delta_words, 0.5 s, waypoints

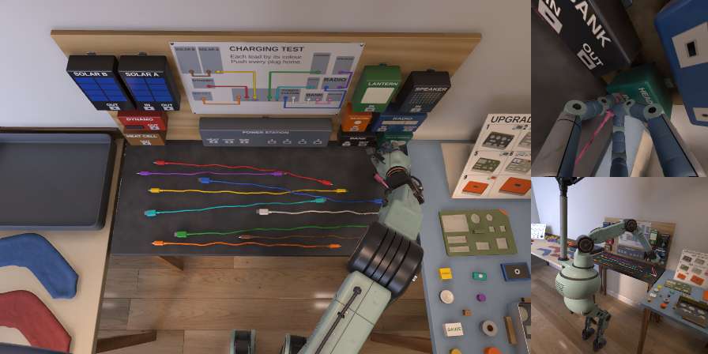R 386 1038 487, 12 59 80, 89 -42 17, 5, tips 0 -14 146, -2 -1 138, -13 6 145. Base. Camera 1877, 1 94 35, 100 -1 0

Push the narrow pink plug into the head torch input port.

R down 2 away 9 tipaway 2 close 5t500518490i495497496m519484487 B500500500
